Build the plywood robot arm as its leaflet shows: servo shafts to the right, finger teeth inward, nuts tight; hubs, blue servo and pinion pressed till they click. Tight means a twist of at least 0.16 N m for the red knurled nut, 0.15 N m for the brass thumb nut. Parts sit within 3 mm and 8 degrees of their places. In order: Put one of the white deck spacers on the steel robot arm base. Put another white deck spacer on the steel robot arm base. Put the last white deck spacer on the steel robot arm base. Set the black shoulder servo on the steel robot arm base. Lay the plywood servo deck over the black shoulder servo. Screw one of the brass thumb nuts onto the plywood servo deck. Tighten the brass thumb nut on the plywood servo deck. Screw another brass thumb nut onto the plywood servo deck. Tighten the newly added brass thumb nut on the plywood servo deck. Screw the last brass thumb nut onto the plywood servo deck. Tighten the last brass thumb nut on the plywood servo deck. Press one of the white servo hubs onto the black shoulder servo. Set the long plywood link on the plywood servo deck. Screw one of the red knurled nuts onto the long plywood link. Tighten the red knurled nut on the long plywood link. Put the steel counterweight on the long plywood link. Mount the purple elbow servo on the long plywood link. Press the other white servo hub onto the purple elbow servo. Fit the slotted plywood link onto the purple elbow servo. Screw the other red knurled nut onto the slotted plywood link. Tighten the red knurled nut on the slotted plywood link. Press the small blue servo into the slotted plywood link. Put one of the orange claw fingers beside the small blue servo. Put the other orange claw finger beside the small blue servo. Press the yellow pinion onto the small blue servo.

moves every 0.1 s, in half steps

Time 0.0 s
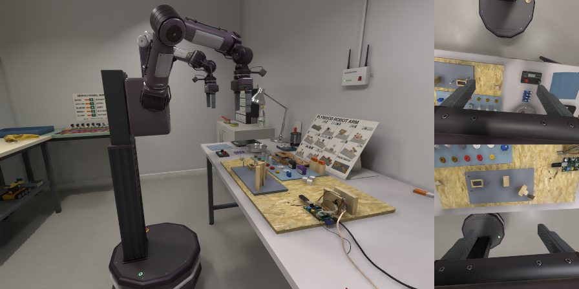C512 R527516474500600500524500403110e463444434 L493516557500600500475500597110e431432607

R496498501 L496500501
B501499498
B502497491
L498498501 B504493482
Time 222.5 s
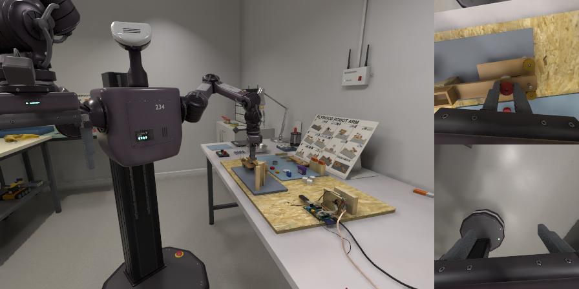C512 R431528330500600500426500433110e366456369 L545580509500600500509500600023e493483554

L498498501500602500500
L498498501500602500500
L498498501500604500500
L498498501500604500500
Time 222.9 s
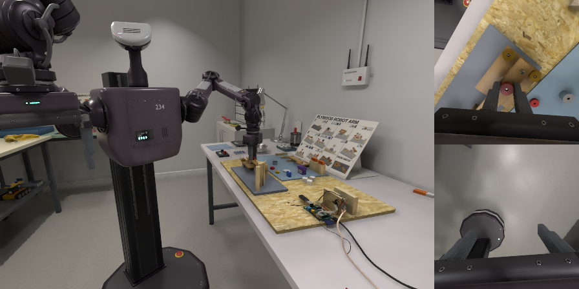C512 R431528330500600500426500433110e366456369 L545580509500600500577500564023e493480552

L498498501500602500500
L498498501500604500500e502490495
L498500501500604500500
L498500501499602498500
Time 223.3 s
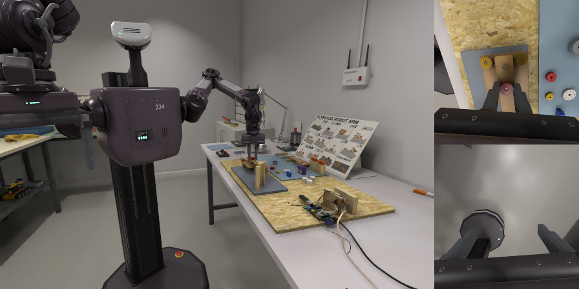C512 R431528330500600500426500433110e366456368 L545580509499600500600501492024e494477551

L498500501499602498500
L498498501500602500500
L498498501500602500500
L498498501500604500500
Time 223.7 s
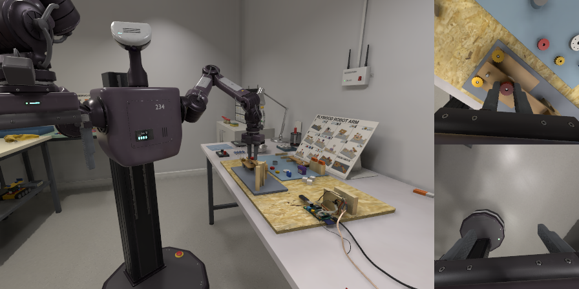C512 R431528330500600500426500433110e366456368 L545580509500600500566500425024e494473548

L498498501500604500500
L498498501500604500500
L498498501500602500500
L498498501500594500500e502490493
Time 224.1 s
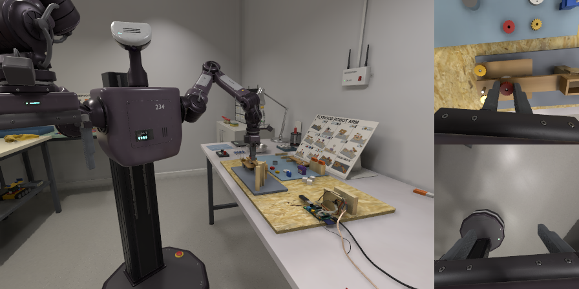C512 R431528330500600500426500433110e366456368 L545580509500600500495500400024e494468545

L498498501499560498500
L498498501499522498500
L498498501500504500500
hold
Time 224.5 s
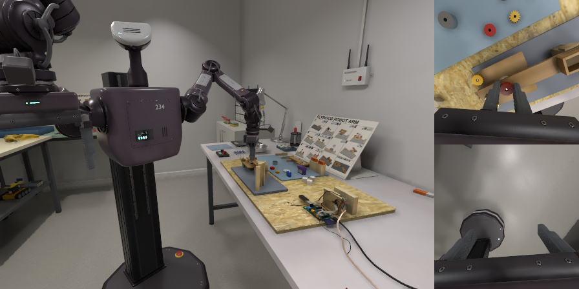C512 R431528330500600500426500433110e366456369 L545580509500600500468500405023e494468545

L498500501500500500510
L498500501500500500508
hold
hold
hold
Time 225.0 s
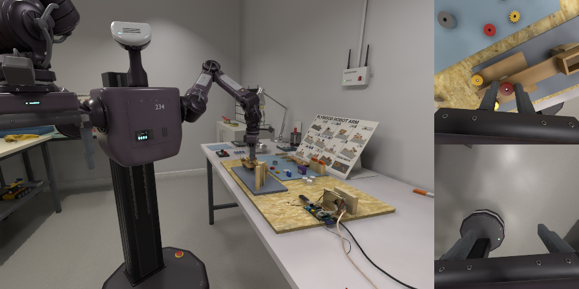C512 R431528330500600500426500433110e366456368 L545580509500600500468500405031e494468545

hold
L498498501500492500500
L496498501500456500500
L498498501500418500500
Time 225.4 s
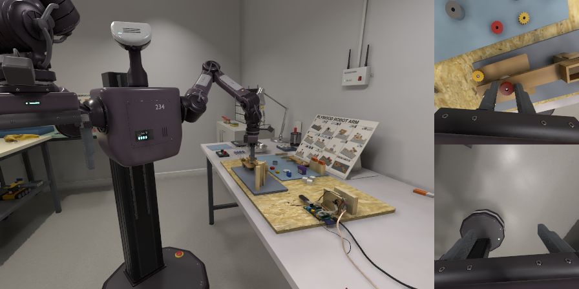C512 R431528330500600500426500433110e366456368 L545580509500600500491500400031e494469545

L498498501500402500500
L498498501500400500500
L498500501499398498500
L499500503500398500500
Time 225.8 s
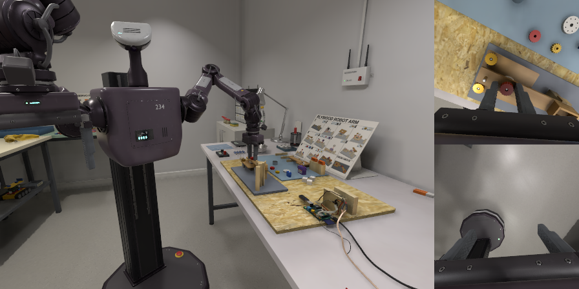C512 R431528330500600500426500433110e366456368 L545580509500600500563500422031e493472548

L498498501500398500500
L498498501500398500500
L498498501500398500500
L498498501500398500500
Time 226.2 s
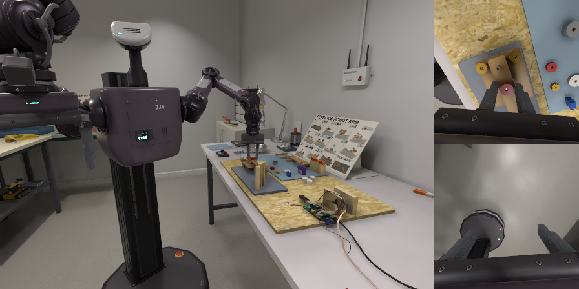C512 R431528330500600500426500433110e366456368 L545580509500600500599500489031e493476550

L498500501500398500500
L498500501500398500500
L498498501500398500500
L498498501500398500500e503522509
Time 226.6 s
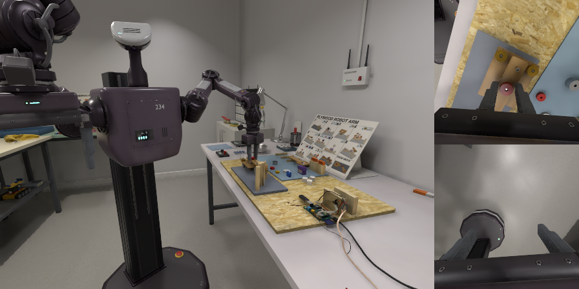C512 R431528330500600500426500433110e366456368 L545580509500600500579500562031e493479552

L498498501500400500500
L498500501500398500500
L498500501500398500500
L498498501500406500500
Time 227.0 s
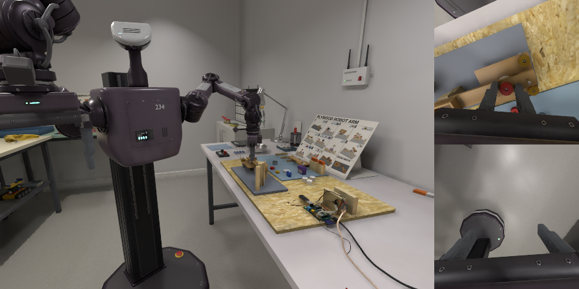C512 R431528330500600500426500433110e366456368 L545580509500600500514500599031e493483554

L498498501500442500500
L498498501500480500500
hold
L497498499499500498469
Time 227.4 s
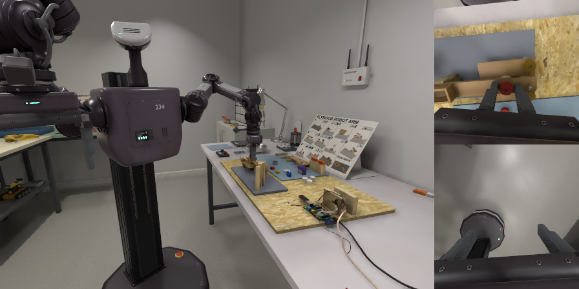C512 R431528330500600500426500433110e366456369 L545580509500600500496500600031e493483554

hold
hold
hold
hold
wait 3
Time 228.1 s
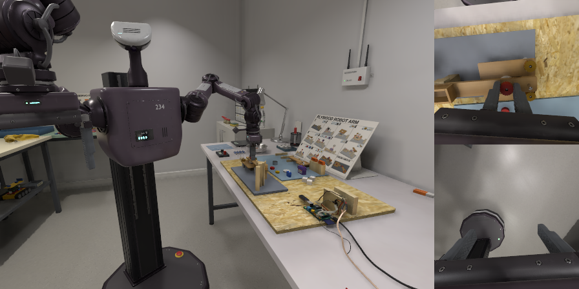C512 R431528330500600500426500433110e366456368 L545580509500600500496500600023e493483554

L498500501500544500500
L498500501500586500500
L498500501500602500500e504492494
L498498501500602500500
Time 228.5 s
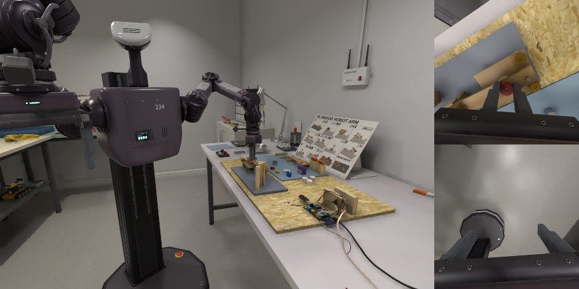C512 R431528330500600500426500433110e366456368 L545580509500600500546500589024e493482554

L498498501500602500500
L498498501502604499500
L498498501502602499500
L498498501500602500500
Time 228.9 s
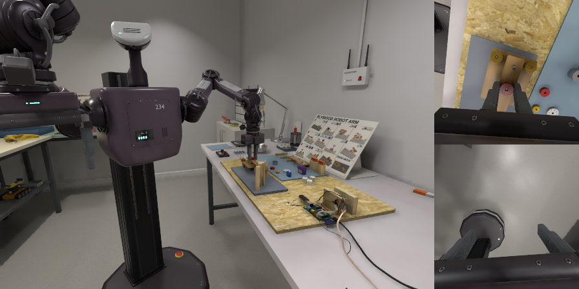C512 R431528330500600500426500433110e366456368 L545580509500600500595500532024e494478552

L498498501500604500500
L498498501500602500500
L498498501500602500500e502490493
L498498501500604500500
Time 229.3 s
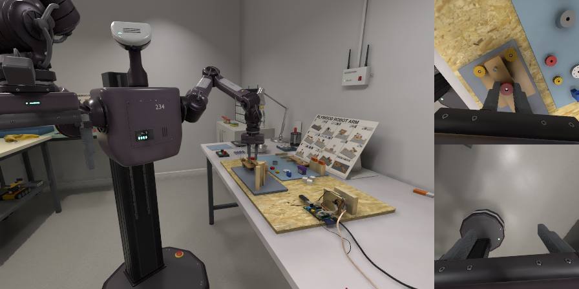C512 R431528330500600500426500433110e366456368 L545580509500600500590500456024e494475550

L498500501500604500500
L498500501500602500500
L498498501500602500500
L498498501500604500500
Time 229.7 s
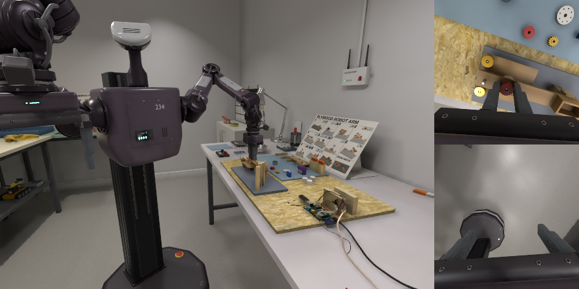C512 R431528330500600500426500433110e366456369 L545580509500600500534500406024e494471547

L498498501500604500500
L498498501500594500500
L498498501500560500500
hold
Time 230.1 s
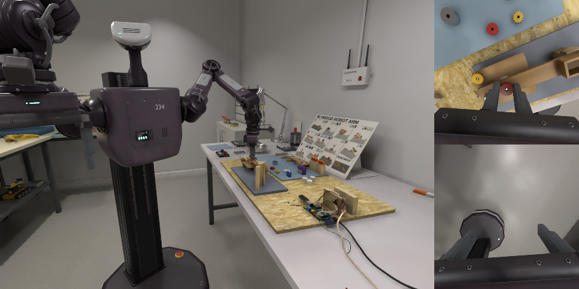C512 R431528330500600500426500433110e366456369 L545580509500600500471500404023e494467544

hold
hold
L498498501500546500500e501502502
L498498501500584500500e502512510
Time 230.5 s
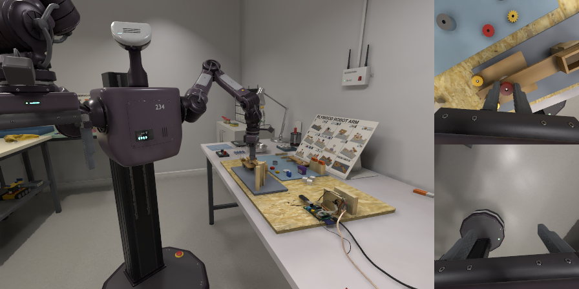C512 R431528330500600500426500433110e366456369 L545580509500600500457500410023e494468544

L498500501500562500500
L498500501
L496500501500504500500
hold
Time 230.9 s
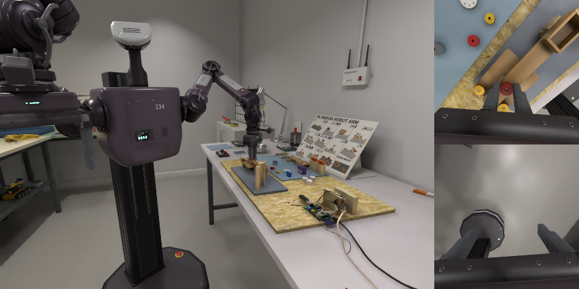C512 R431528330500600500426500433110e366456368 L545580509500600500434500425023e494469545

L498500501500504500500
L498500501500520500500
L498500501500534500500
L498500501500526500500
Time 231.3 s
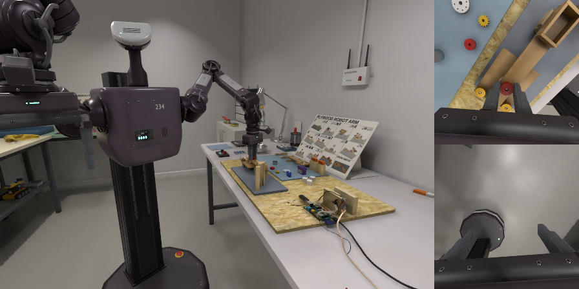C512 R431528330500600500426500433110e366456368 L545580509500600500425500434023e494468545

hold
hold
L498498501500500500510
hold
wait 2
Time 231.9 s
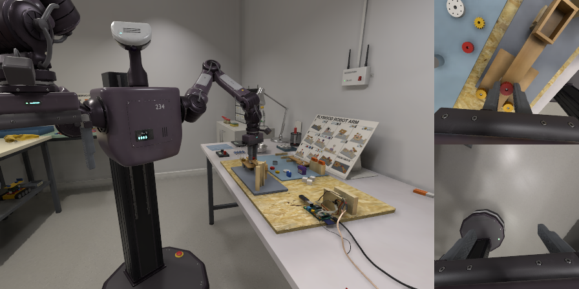C512 R431528330500600500426500433110e366456368 L545580509500600500422500437023e494468545

hold
hold
L498496501
L499480503e489510510
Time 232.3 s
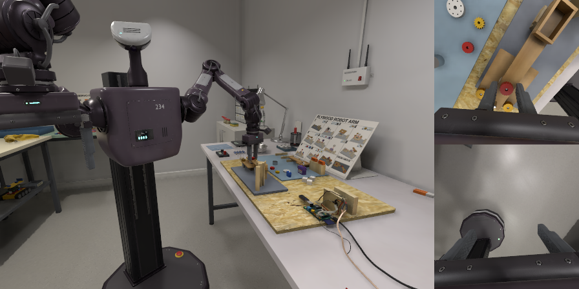C512 R431528330500600500426500433110e366456368 L545580509500600500422500438033e494467544

L501462504500494500507e479522525
L514458510500466500500e487536530
L528466518500434500500e503532520
L538482522500416500500e516520509
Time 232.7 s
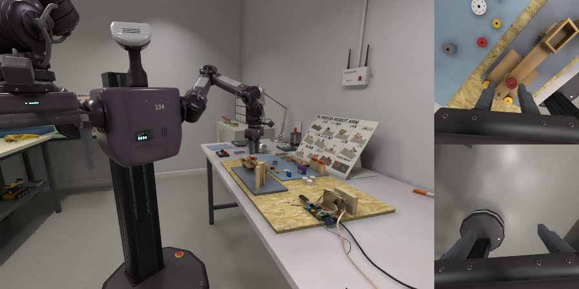C512 R431528330500600500426500433110e366456369 L548572511500600500441500420040e491473550

L540494524500410500500e523516504
L540502524500410500500e525512499
L539502524500410500500e526508495
L539504524500408500500
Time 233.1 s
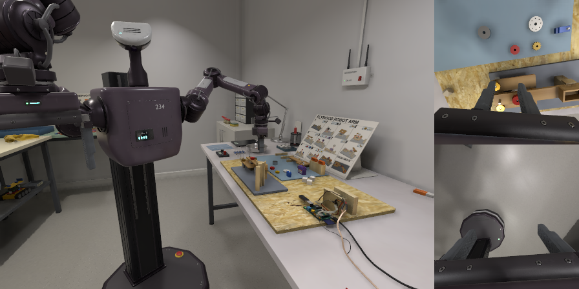C512 R431528330500600500426500433110e366456368 L557572516499600500505500400040e496476550

L541504526501408497500
L540508524501410497500
L539510524500410500500
L539512524500410500500
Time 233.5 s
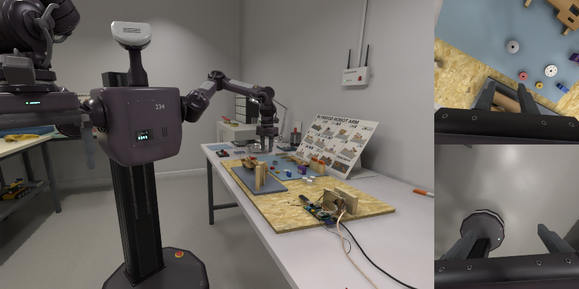C512 R431528330500600500426500433110e366456368 L566574521500600500568500427040e502481550

L539512524502408499500e530508489
L540514524502410499500e531504485
L540516524499410498500e531520491
L535516521499418498500e526526497
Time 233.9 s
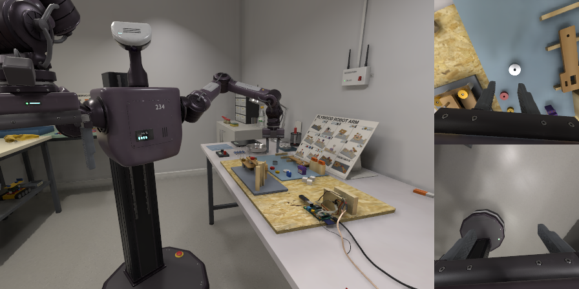C512 R431528330500600500426500433110e366456368 L576577527500600500599500488040e508484548

L528514520500430500500
L515508512502460499500
L503500503501486497500
hold
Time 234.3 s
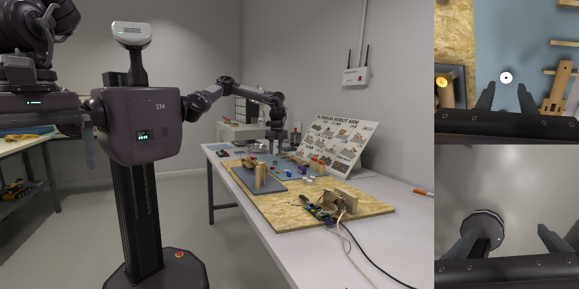C512 R431528330500600500426500433110e366456368 L580580530500600500598500522040e511487548

hold
L498498501500502500500
hold
L497510499
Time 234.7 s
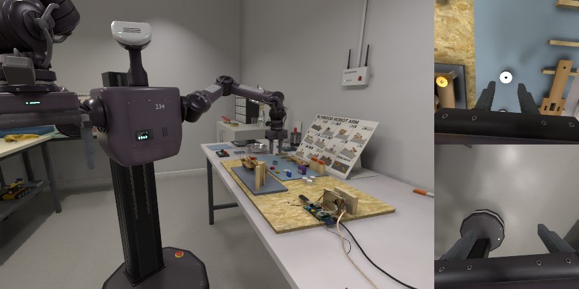C512 R431528330500600500426500433110e366456368 L580580530500600500598500521040e511487548

L497528499
L498542501
L498550501
L498548501
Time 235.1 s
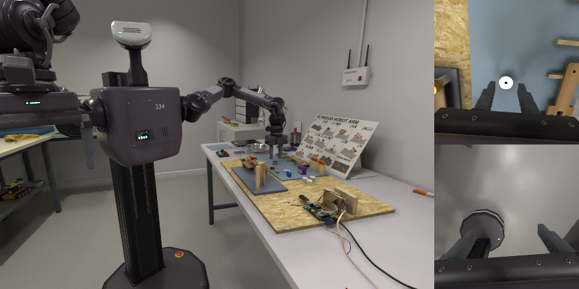C512 R431528330500600500426500433110e366456368 L580588530500600500598500521040e514490547

L497536499
L496520499
L496506501
L498500501
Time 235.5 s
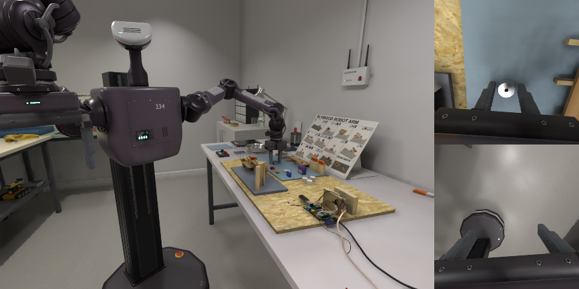C512 R431528330500600500426500433110e366456368 L580594530500600500598500521040e515491547

hold
L498498501500500500460
hold
L497498499
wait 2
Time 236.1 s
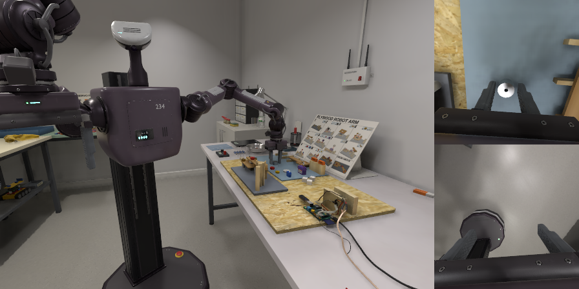C512 R431528330500600500426500433110e366456368 L580594529500600500598500521033e515491547

hold
hold
hold
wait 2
L496480499
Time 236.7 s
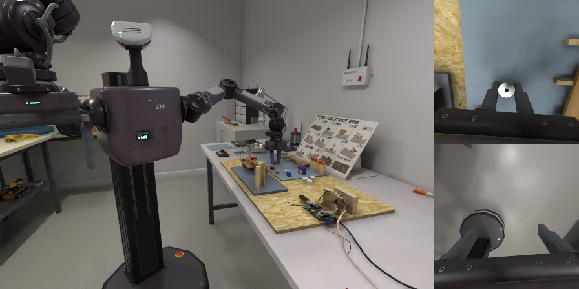C512 R431528330500600500426500433110e366456368 L580594529500600500598500521027e515491547

L489462498
L468448493
L447442487
L430442483
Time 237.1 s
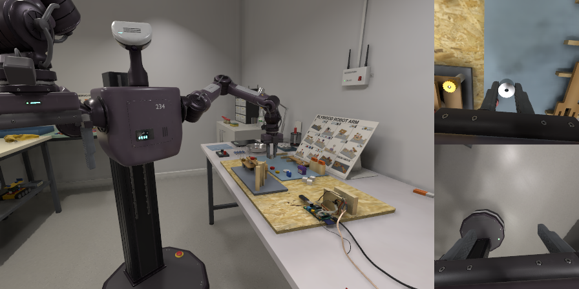C512 R431528330500600500426500433110e366456368 L572583527501600501598499521027e508486549

L422448479
L418456479
L415462477e434486517
L417474477e439492514
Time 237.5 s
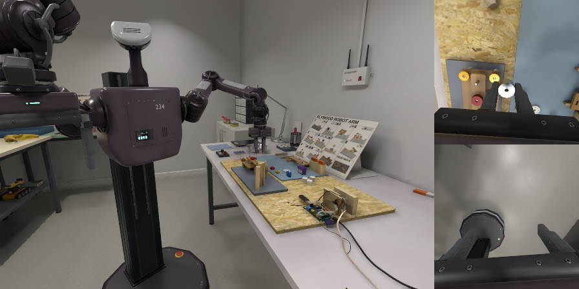C512 R431528330500600500426500433110e366456368 L554574522501600500598499521027e493480553

L422486479
L439500484
L458508490
L479508495
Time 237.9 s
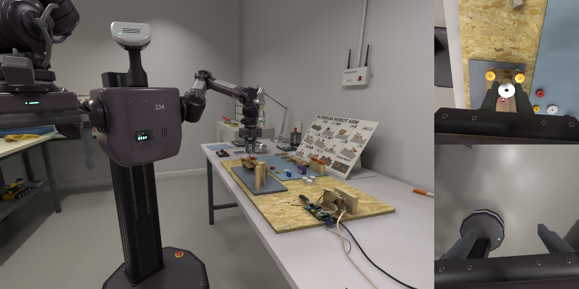C512 R431528330500600500426500433110e366456369 L543574519500600500598500521027e483479554

hold
hold
hold
L496498501
L496500501
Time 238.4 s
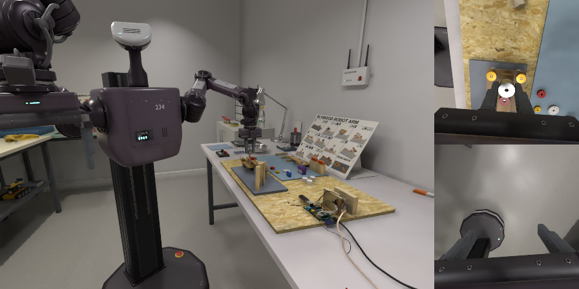C512 R431528330500600500426500433110e366456369 L543575519500600500598500521027e483479554

hold
L497502499
L497504499
L498504501
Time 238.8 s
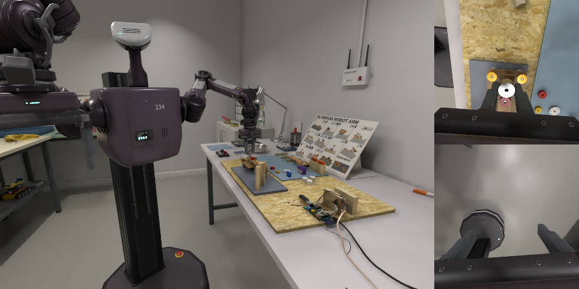C512 R431528330500600500426500433110e366456369 L542575518500600500598500521027e483479554

L498502501
L498504501
L498508501
L498510501
